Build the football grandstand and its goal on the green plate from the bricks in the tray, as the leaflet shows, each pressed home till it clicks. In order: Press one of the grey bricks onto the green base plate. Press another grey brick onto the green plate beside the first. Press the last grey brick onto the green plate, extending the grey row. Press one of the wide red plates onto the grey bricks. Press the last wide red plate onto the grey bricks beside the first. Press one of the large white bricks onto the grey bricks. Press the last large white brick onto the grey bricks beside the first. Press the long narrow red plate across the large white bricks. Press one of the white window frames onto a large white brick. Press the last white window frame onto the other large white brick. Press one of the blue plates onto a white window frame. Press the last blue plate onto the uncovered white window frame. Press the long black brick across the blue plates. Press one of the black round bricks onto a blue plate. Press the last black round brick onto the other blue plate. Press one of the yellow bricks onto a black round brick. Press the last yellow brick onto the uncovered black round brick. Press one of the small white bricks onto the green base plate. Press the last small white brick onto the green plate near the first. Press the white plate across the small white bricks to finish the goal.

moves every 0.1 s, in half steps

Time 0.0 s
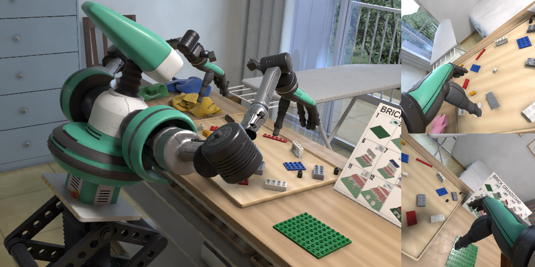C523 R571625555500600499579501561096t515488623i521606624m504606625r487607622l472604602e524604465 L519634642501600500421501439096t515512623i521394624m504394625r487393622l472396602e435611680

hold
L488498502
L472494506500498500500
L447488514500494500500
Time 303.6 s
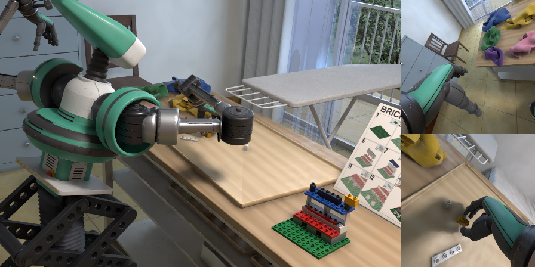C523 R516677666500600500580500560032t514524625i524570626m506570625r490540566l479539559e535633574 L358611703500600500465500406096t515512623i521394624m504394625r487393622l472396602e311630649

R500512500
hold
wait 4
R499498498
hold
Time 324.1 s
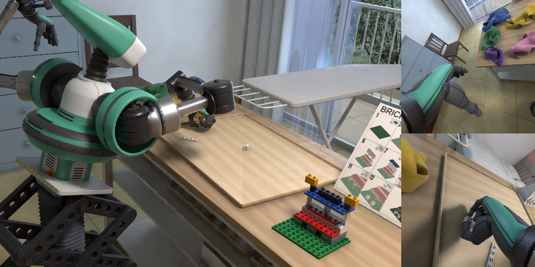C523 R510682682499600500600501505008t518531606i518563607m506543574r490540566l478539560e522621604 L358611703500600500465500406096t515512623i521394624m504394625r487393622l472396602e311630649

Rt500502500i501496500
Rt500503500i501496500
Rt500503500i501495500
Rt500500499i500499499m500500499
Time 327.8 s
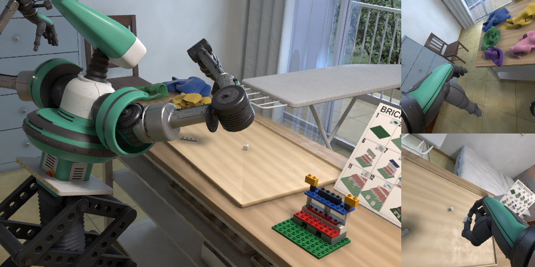C523 R531638626500600500597500525004t518533606i518560608m506544563r490543556l478542551e529608541 L358611703500600500465500406096t515512623i521394624m504394625r487393622l472396602e311630649

R539486395500490500500
R540490392499490498500
R540494392497490499500
R538494393498490501500
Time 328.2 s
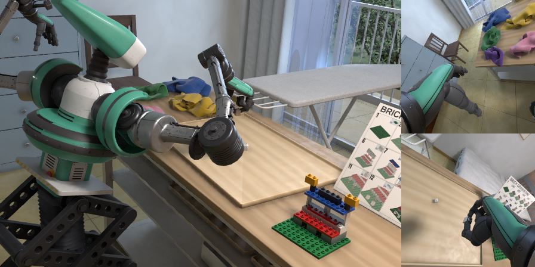C523 R539636603500600500595499532004t518533606i518560608m506544563r490543556l478542551e521622520 L358611703500600500465500406096t515512623i521394624m504394625r487393622l472396602e311630649

R539498395498490501500
R541500394498490501500
R541502394499490498500
R538506393499490498500
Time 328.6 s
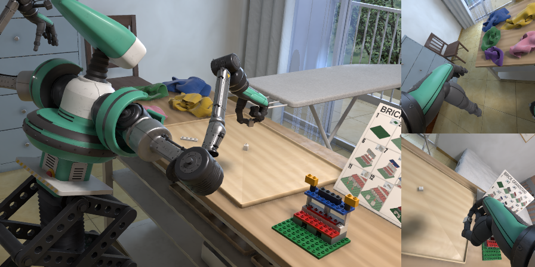C523 R547636581501600501592499539004t518533606i518560608m506544563r490543556l478542551e508636506 L358611703500600500465500406096t515512623i521394624m504394625r487393622l472396602e311630649

R538508393498490501500
R539510395498490501500
R540514397499490498500
R539518395499490498500
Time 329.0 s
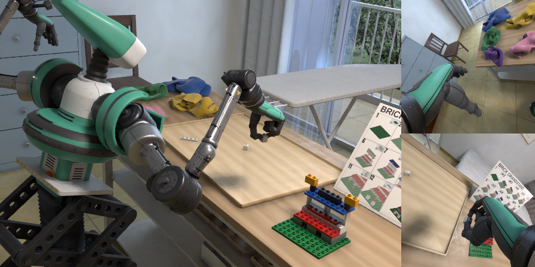C523 R556639559501600501589499546004t518533606i518560608m506544563r490543556l478542551e496646499 L358611703500600500465500406096t515512623i521394624m504394625r487393622l472396602e311630649

R539520395500490500500
R539522395498490501500
R540526397497490499500e474518495
R538532399499490498500e480522499
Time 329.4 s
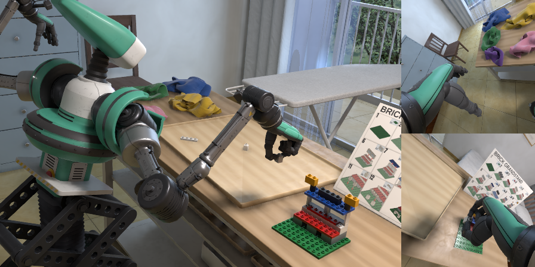C523 R564644537500600500585500552004t518533606i518560608m506544563r490543556l478542551e488651496 L358611703500600500465500406096t515512623i521394624m504394625r487393622l472396602e311630649

R537536400499490498500e485516499
R537542402499490498500e487510499
R536546405499490498500e491506499
R534556410499492498500e496506500
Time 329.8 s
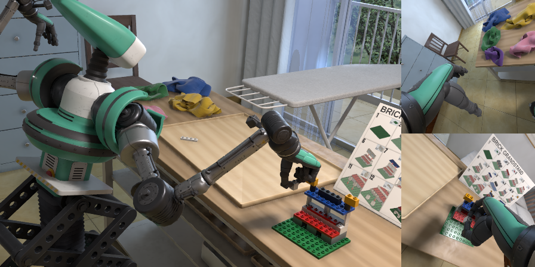C523 R571653516501600501581499558004t518533606i518560608m506544563r490543556l478542551e485653496 L358611703500600500465500406096t515512623i521394624m504394625r487393622l472396602e311630649

R532564415497492499500e498506501
R530574426497494499500
R525576441499494498500
R515574460
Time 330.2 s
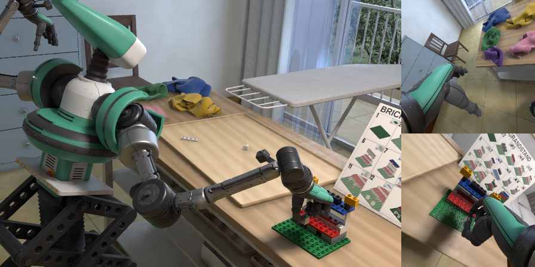C523 R577669502501600500578499562004t518533606i518560608m506544563r490543556l478542551e485655496 L358611703500600500465500406096t515512623i521394624m504394625r487393622l472396602e311630649

R508562477
R505544490
R501526497500500500500
R500512500
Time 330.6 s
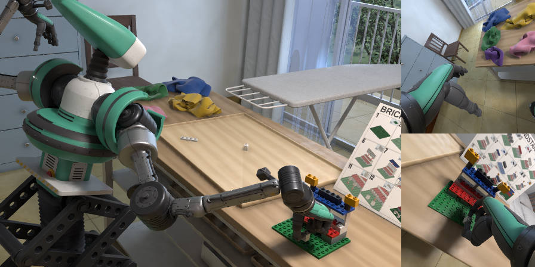C523 R577677500501600500578499562004t518533606i518560608m506544563r490543556l478542551e483657497 L358611703500600500465500406096t515512623i521394624m504394625r487393622l472396602e311630649

hold
R500500500
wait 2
R498502501
R498504501
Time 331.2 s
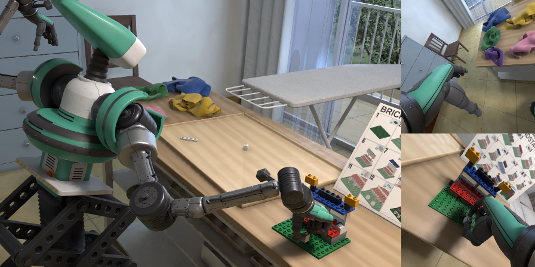C523 R577678500501600500578499562004t518533606i518560608m506544563r490543556l478542551e483657497 L358611703500600500465500406096t515512623i521394624m504394625r487393622l472396602e311630649

R498506501500498500500e501508504
R501508502
R500508500
R500508500
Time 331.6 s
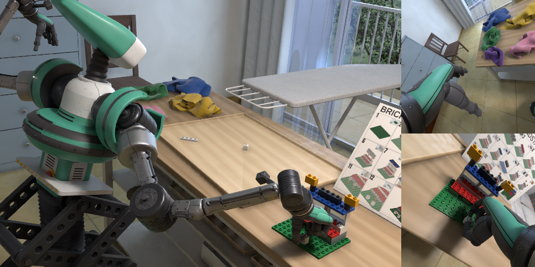C523 R577679500501600500578499563004t518533606i518560608m506544563r490543556l478542551e483658497 L358611703500600500465500406096t515512623i521394624m504394625r487393622l472396602e311630649

R500508500
R500508500
hold
hold
hold
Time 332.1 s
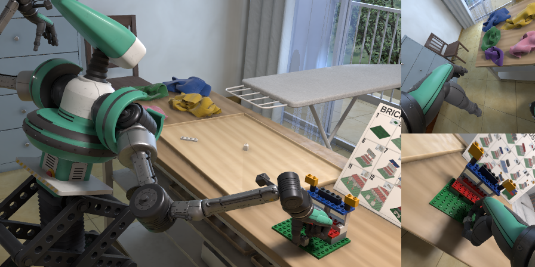C523 R577681500501600500578499563004t518533606i518560608m506544563r490543556l478542551e482658497 L358611703500600500465500406096t515512623i521394624m504394625r487393622l472396602e311630649

hold
hold
R498502501
hold
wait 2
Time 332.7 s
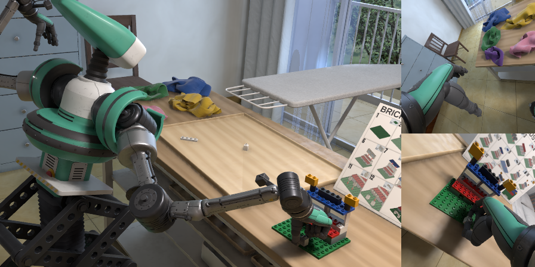C523 R577681500501600500578499563004t518533606i518560608m506544563r490543556l478542551e482659497 L358611703500600500465500406096t515512623i521394624m504394625r487393622l472396602e311630649

R501502497t502508497i502490495
R503502497t502509496
R504502499i502489495
hold
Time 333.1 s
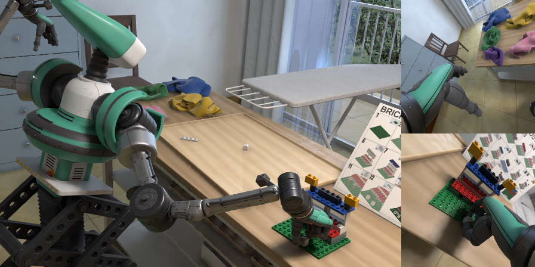C523 R577681500501600500578499563004t519533606i519559608m506544563r490543556l478542551e483658497 L358611703500600500465500406096t515512623i521394624m504394625r487393622l472396602e311630649

R501502502t500510496
Ri501490494
R499502503
R496502501
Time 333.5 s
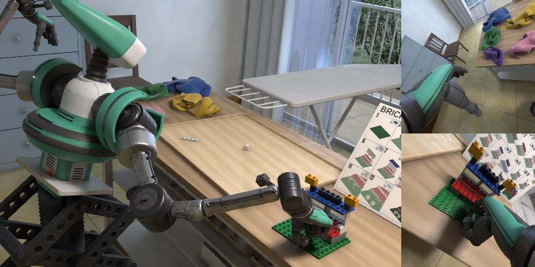C523 R577681500501600500578499563004t518533606i519559608m506544563r490543556l478542551e482658497 L358611703500600500465500406096t515512623i521394624m504394625r487393622l472396602e311630649

hold
R497502497
R500500496
hold
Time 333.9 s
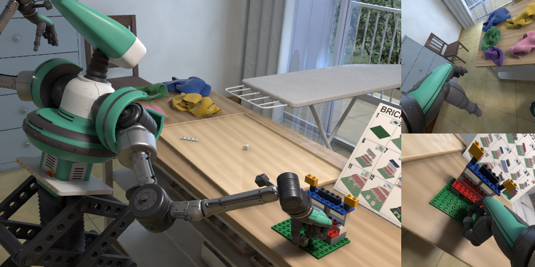C523 R577681500501600500578499563004t518533606i519559608m506544563r490543556l478542551e482658497 L358611703500600500465500406096t515512623i521394624m504394625r487393622l472396602e311630649

hold
R503502501
R503504501
R501506502
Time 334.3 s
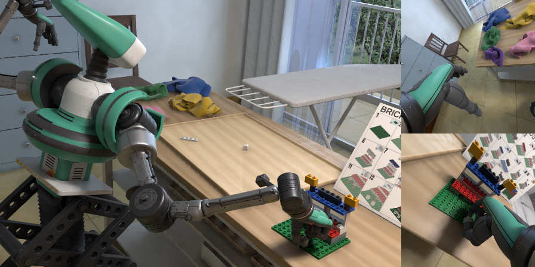C523 R577681500501600500578499563004t518533606i519559608m506544563r490543556l478542551e482658497 L358611703500600500465500406096t515512623i521394624m504394625r487393622l472396602e311630649

hold
hold
hold
R500500500
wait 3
Rt501506498i501494497
R501502502t500501500i500499500
Rt500499500i500501500
Rt500498500i500502500
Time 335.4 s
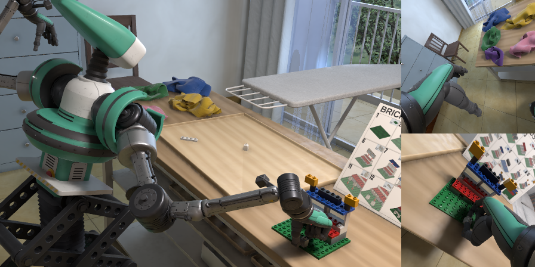C523 R577681500501600500578499563005t518532607i519560608m506544563r490543556l478542551e482658497 L358611703500600500465500406096t515512623i521394624m504394625r487393622l472396602e311630649

Rt500497500i500502500
Rt500497500i500503500
Rt500493500i499507500m500499503r500499502l500499502
Rt499496500m500500506r500499504l500499503
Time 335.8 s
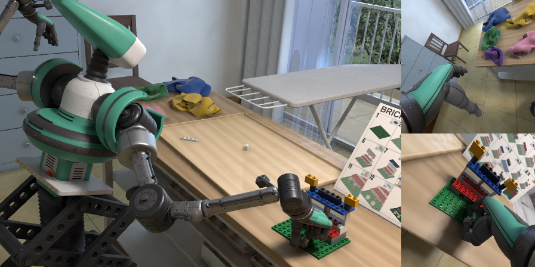C523 R577682500501600500578499563014t518526606i518566608m506544565r490542557l478541552e482659497 L358611703500600500465500406096t515512623i521394624m504394625r487393622l472396602e311630649

Rm500500506r500497505l501498506
Ri499501500m500500506r500499506l500499504
Rm500500505l500500503
Rm500500504r500501503l500500502
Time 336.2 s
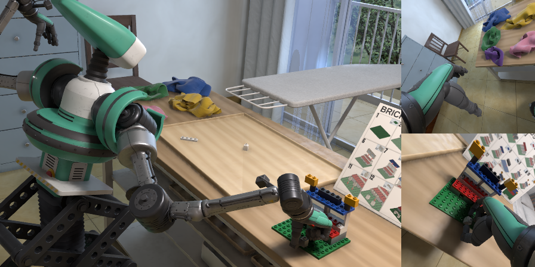C523 R577682500501600500578499563015t517526607i517568608m506544572r490541563l478540557e482659497 L358611703500600500465500406096t515512623i521394624m504394625r487393622l472396602e311630649

R500498500r500500502
R500494500r500500502
R500486500m500500501l501500501
R500476500r500500501
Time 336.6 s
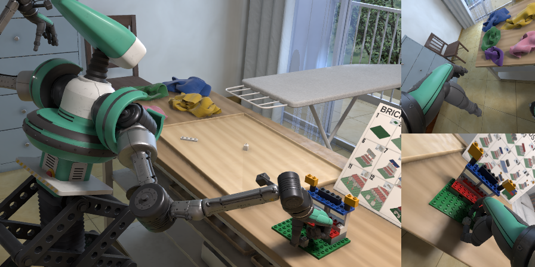C523 R577680500501600500578499563015t517526607i517568608m506544574r490541566l479540558e482658497 L358611703500600500465500406096t515512623i521394624m504394625r487393622l472396602e311630649

R498464501
R498448505500498500500l500499501
R489434517
R476428537500496500500e501492497
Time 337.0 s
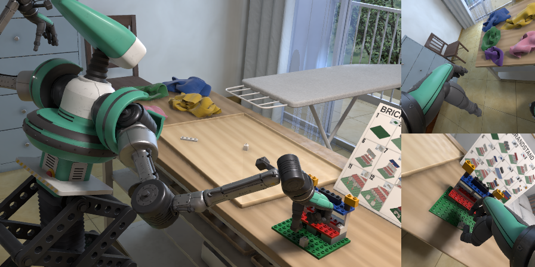C523 R576669502501600500577499564015t517526607i517568608m506544574r490541566l479539559e484655496 L358611703500600500465500406096t515512623i521394624m504394625r487393622l472396602e311630649

R463428559500494500500e497500499
R459438576500492500500e496502500
R457450587499492503500e496502500
R457460594501492502500e498504501
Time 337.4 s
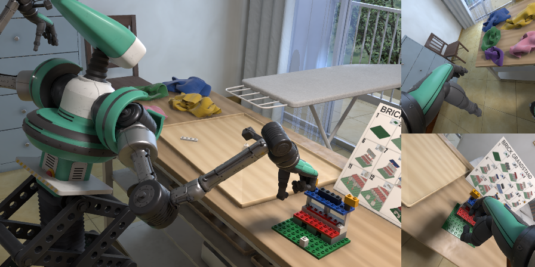C523 R567656519501600500574499568015t517526607i517568608m506544574r490541566l479539559e483655496 L358611703500600500465500406096t515512623i521394624m504394625r487393622l472396602e311630649

R459468599501490502500
R463474604501490502500
R468478607501490502500e513492501
R473484607501490502500e524494506
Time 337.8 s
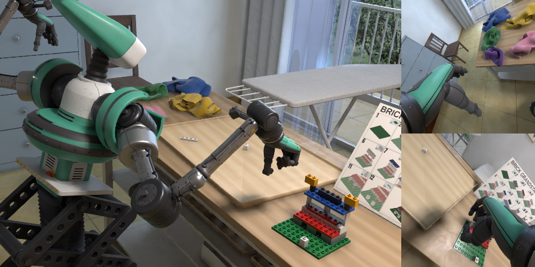C523 R560651540501600499569500573015t517526607i517568608m506544574r490541566l479539559e484654496 L358611703500600500465500406096t515512623i521394624m504394625r487393622l472396602e311630649

R475488608503490501500e529492508
R480490609503490501500
R482492610500490500500
R484496609500490500500
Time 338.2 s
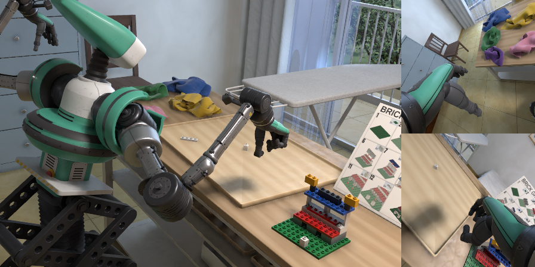C523 R556649563501600499563500577015t517526606i517568608m506544574r490541566l479539559e491650498 L358611703500600500465500406096t515512623i521394624m504394625r487393622l472396602e311630649

R487500610502488499500e547472516
R489502611503490501500e553468520
R491504611502490499500e554460524
R491508611500490500500e556456528
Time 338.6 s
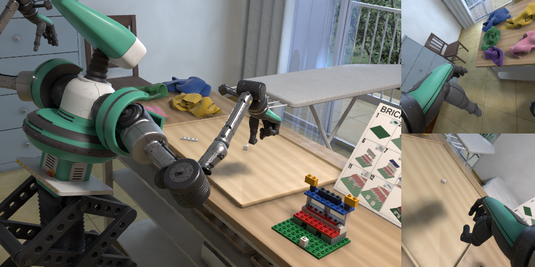C523 R554650586501600499557500582015t517526606i517568608m506544574r490541566l479539559e502643502 L358611703500600500465500406096t515512623i521394624m504394625r487393622l472396602e311630649

R493510610502490499500e557454538
R495514609503490501500
R497518608502490499500
R497524608502492499500
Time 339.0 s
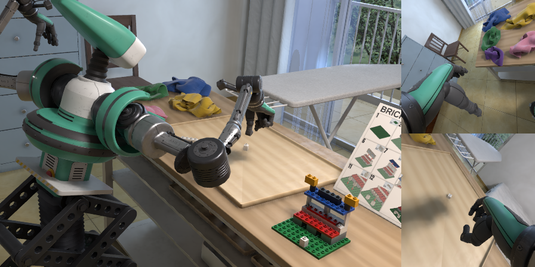C523 R552653609500600499551501586015t517526606i517568608m506544574r490541566l479539559e514632511 L358611703500600500465500406096t515512623i521394624m504394625r487393622l472396602e311630649

R496530607502492499500
R495536605502490499500
R493544599502492499500
R494554590502492499500
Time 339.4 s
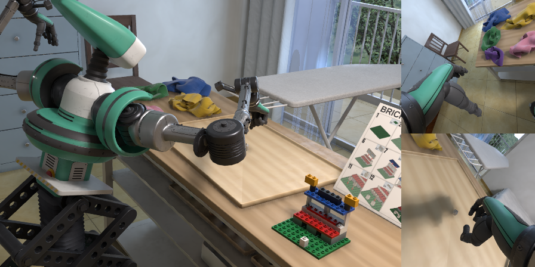C523 R551662631500600499546501589015t517526606i517568608m506544574r490541566l479539559e525624524 L358611703500600500465500406096t515512623i521394624m504394625r487393622l472396602e311630649

R496558574502494499500
R498558550502496499500
R500550528e510498522
R501538513
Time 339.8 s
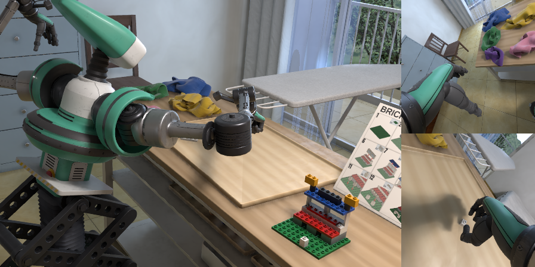C523 R550673640499600499543501590015t517526606i517568608m506544574r490541566l479539559e529623534 L358611703500600500465500406096t515512623i521394624m504394625r487393622l472396602e311630649

R501522504
R500510500
hold
hold
R507504497
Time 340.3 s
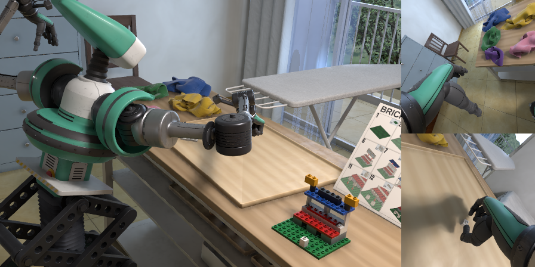C523 R550675641500600500543500590015t517526606i517568608m506544574r490541566l479539559e529623534 L358611703500600500465500406096t515512623i521394624m504394625r487393622l472396602e311630649

R511510496499500498500
R509516496
R504520499
R500520500
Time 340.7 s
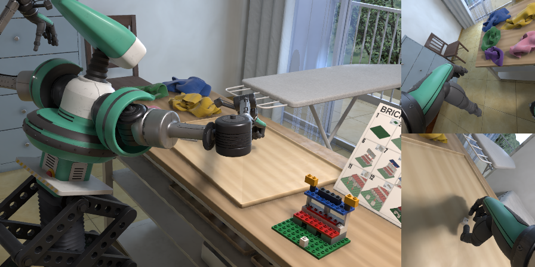C523 R552678640501600500543500590015t517526606i517568608m506544574r490541566l479539559e529624534 L358611703500600500465500406096t515512623i521394624m504394625r487393622l472396602e311630649

R500518500
R500514500
R500510500
hold
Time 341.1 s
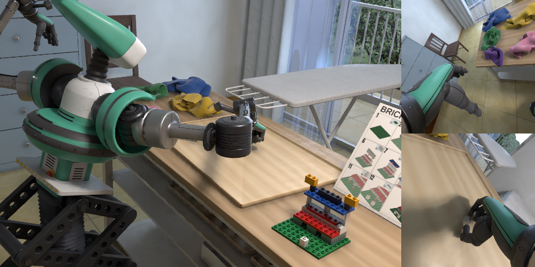C523 R552682640501600500543500590015t517526606i517568608m506544574r490541566l479539559e530625534 L358611703500600500465500406096t515512623i521394624m504394625r487393622l472396602e311630649

R500502500
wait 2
Rt500503500i500497500
Rt501505500i501495500
Ri501495500
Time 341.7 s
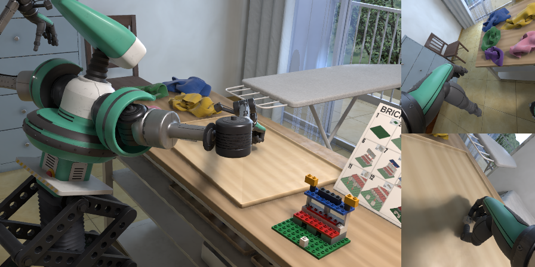C523 R552682640501600500543500590012t517528607i517565608m506544574r490541566l479539559e530625534 L358611703500600500465500406096t515512623i521394624m504394625r487393622l472396602e311630649

Ri500495500
Rt500502500i500495500
Rt500502500i501495500
Rt500503500i501494500
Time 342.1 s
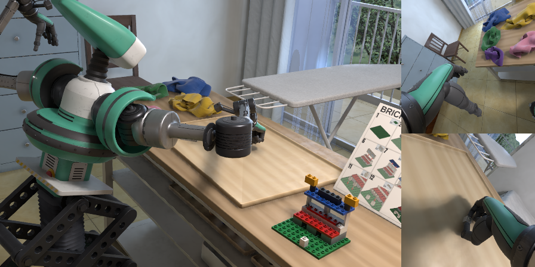C523 R552682640501600500543500590006t518531607i518560608m506544574r490541566l479539559e530625534 L358611703500600500465500406096t515512623i521394624m504394625r487393622l472396602e311630649

Rt500500499i500498499
Rt500502498i500497497m500500498r500500498l500500499
Rt501505497i501495496m500500497r500500497l501500497
Rm500500497
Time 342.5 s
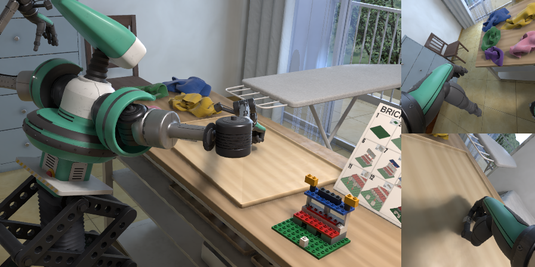C523 R552682640501600500543500590004t518532606i518559608m507544573r490541564l479539558e530625534 L358611703500600500465500406096t515512623i521394624m504394625r487393622l472396602e311630649

Rt500506498i501493497m500500497r500500497l501501497
R500498500m500500497r500500497
R500494500m500500497l500500498
R500490500m500500497r500500497l500500498
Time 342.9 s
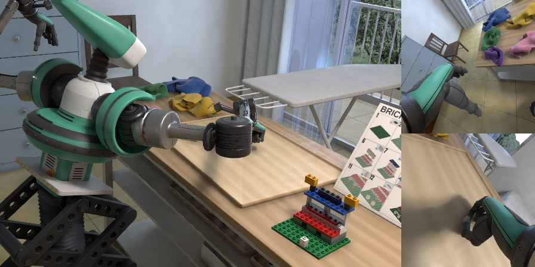C523 R552682640501600500543500590004t518533606i518559608m507544569r491541561l479540555e530625534 L358611703500600500465500406096t515512623i521394624m504394625r487393622l472396602e311630649

R500484500
R498478501m500500497r499500497l500501498
R499474498
R499474498m500500497r500501498l500501498
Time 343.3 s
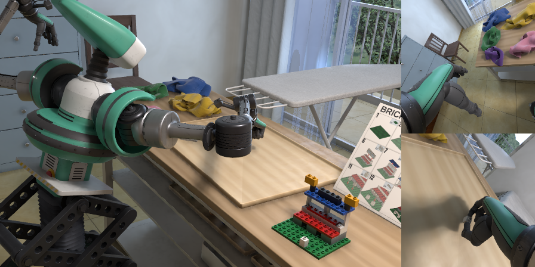C523 R552677640501600500543500590004t518533606i518559608m507544565r490540558l479540553e529624534 L358611703500600500465500406096t515512623i521394624m504394625r487393622l472396602e311630649

R500476500
R500482500
R500490500m500501499r499501499l500501499
hold
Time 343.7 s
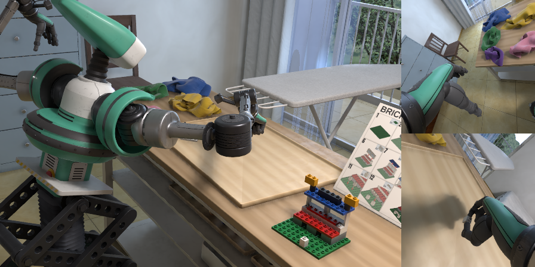C523 R552674640501600500543500590004t518533607i518559608m507544563r490542557l478541551e529623534 L358611703500600500465500406096t515512623i521394624m504394625r487393622l472396602e311630649

hold
hold
R499484492
R498466479500502500500
